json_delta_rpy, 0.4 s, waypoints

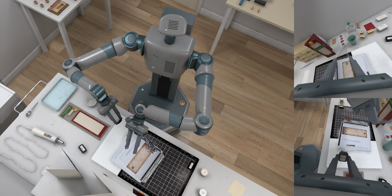R 543 -158 140, 15 49 -86, 96 -29 1, 35. L 706 -5 199, 73 3 -68, -27 -91 -32, 50. Base. Camera 1116 172 1676, -45 -12 -88, -34 94 4

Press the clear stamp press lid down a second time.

{"right": {"position": {"x": -20.6, "y": -73.0, "z": 4.6}, "rotation": {"roll": -0.3, "pitch": 0.2, "yaw": 0.1}, "grip": 0.20}, "left": {"position": {"x": -18.6, "y": -58.8, "z": -101.4}, "rotation": {"roll": -0.8, "pitch": -0.1, "yaw": 0.0}, "grip": 0.40}}
